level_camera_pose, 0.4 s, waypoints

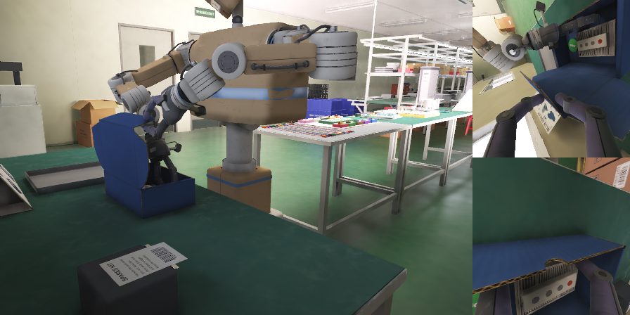R -204 329 984, 31 88 -35, 60 -47 -65, 43, tips 0 -30 144, 0 30 147. L -225 111 851, -68 46 57, 13 84 -52, 16, tips 0 15 144, 0 -18 145. Base. Camera 1159, 0 23 97, 100 -1 0
R449582496531588465560453435043t500500500i500500500 L444528463432546557513584448016t500500500i500500500 B500500500

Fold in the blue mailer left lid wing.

R449584497531588465560453435066t500478503 L451526442431541560521590462007t500496502i500505501
